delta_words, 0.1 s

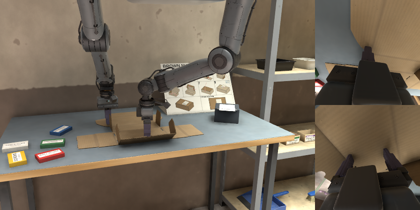R -45 452 1196, -1 100 0, -5 0 100, 91. L -238 442 1322, 0 100 0, 95 0 31, 0. Base. Camera 467, 0 26 97, 100 0 0

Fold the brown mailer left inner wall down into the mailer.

R right 7 down 15 near 5 tipaway 0 open 1 L right 4 up 4 near 10 tipaway 1 B500500500
